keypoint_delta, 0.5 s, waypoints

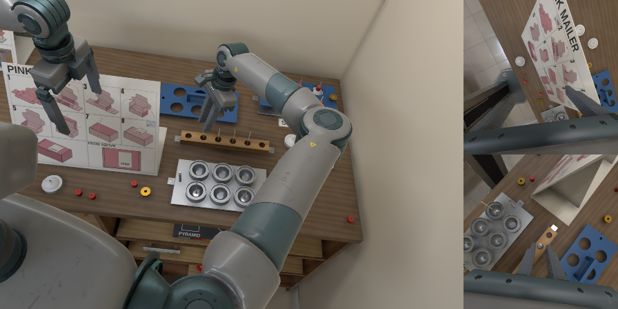R 13 846 656, -23 97 -12, -45 0 90, 26. L -290 660 532, 0 100 -1, 32 1 95, 128. Base. Camera 950, 10 84 54, 99 -12 0

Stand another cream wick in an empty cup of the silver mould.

R500524500 L500500500 B500500500
